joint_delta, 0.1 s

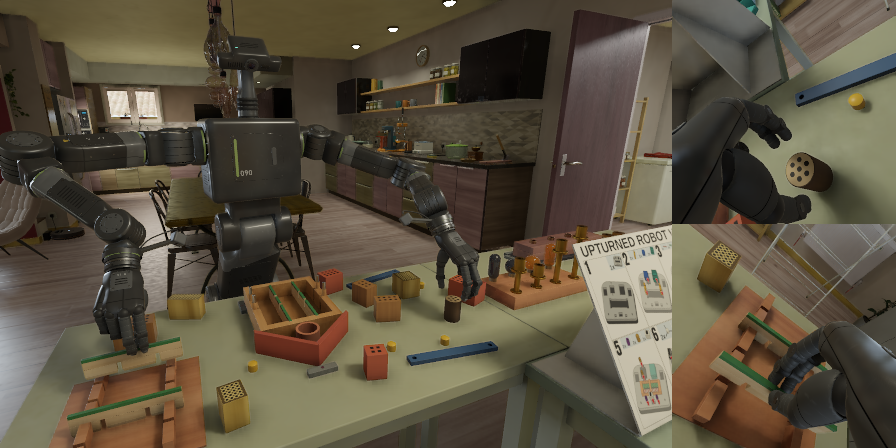R joints 91 73 -118 111 -144 43 -106, 464 -370 83, 6 -1 -100, 99 -11 6, 1, tips 15 39 124, 24 56 125, 6 55 126, -10 42 56, -22 41 51. L joints 62 49 -71 84 46 -57 45, 585 303 81, 0 0 -100, -100 -6 0, 58, tips 15 -10 125, 24 -83 126, 6 -83 125, -10 -40 66, -21 -39 60. Torso joints 353. Base. Camera 1147 -336 462, -84 47 -26, 49 87 -1

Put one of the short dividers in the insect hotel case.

R567499494556556565486499t501510496i499495498m500495498r500501499l500500500 L500500500499500500499501t500500500i500500500m500500500r500500500l500500500 B500500500
